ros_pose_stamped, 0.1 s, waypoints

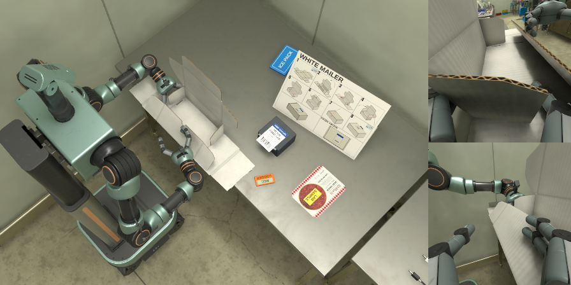R 345 -98 875, 31 95 -8, 95 -31 0, 85, tips 0 -52 145, 12 52 146, -12 47 147. L 486 1 826, -2 -91 -41, -98 10 -17, 109, tips 0 63 145, 12 -63 146, -12 -63 146. Base. Camera -42 -854 2672, 25 31 -92, 72 -69 -4
right_pose: {position: {x: 0.3455, y: -0.0983, z: 0.8751}, orientation: {x: -0.595, y: -0.432, z: -0.549, w: 0.398}}
right_gripper: {position: 0.0847}
right_thumb: {thumb_x: 0.0000, thumb_y: -0.0519, thumb_z: 0.1454}
right_index: {index_x: 0.0115, index_y: 0.0525, index_z: 0.1465}
right_middle: {middle_x: -0.0115, middle_y: 0.0475, middle_z: 0.1473}
left_pose: {position: {x: 0.4862, y: 0.0009, z: 0.8260}, orientation: {x: 0.527, y: -0.655, z: 0.414, w: 0.348}}
left_gripper: {position: 0.1095}
left_thumb: {thumb_x: 0.0000, thumb_y: 0.0635, thumb_z: 0.1454}
left_index: {index_x: 0.0115, index_y: -0.0635, index_z: 0.1465}
left_middle: {middle_x: -0.0115, middle_y: -0.0627, middle_z: 0.1465}
base: {forward: 0.0000, left: 0.0000, turn_left: 0.000}

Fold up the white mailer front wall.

right_pose: {position: {x: 0.3556, y: -0.0986, z: 0.8683}, orientation: {x: -0.596, y: -0.434, z: -0.547, w: 0.396}}
right_gripper: {position: 0.0869}
right_thumb: {thumb_x: 0.0000, thumb_y: -0.0513, thumb_z: 0.1460}
right_index: {index_x: 0.0115, index_y: 0.0525, index_z: 0.1463}
right_middle: {middle_x: -0.0115, middle_y: 0.0530, middle_z: 0.1462}
left_pose: {position: {x: 0.4858, y: 0.0009, z: 0.8167}, orientation: {x: 0.526, y: -0.662, z: 0.418, w: 0.333}}
left_gripper: {position: 0.1055}
left_thumb: {thumb_x: 0.0000, thumb_y: 0.0609, thumb_z: 0.1458}
left_index: {index_x: 0.0115, index_y: -0.0611, index_z: 0.1474}
left_middle: {middle_x: -0.0115, middle_y: -0.0632, middle_z: 0.1464}
base: {forward: 0.0002, left: -0.0001, turn_left: 0.000}
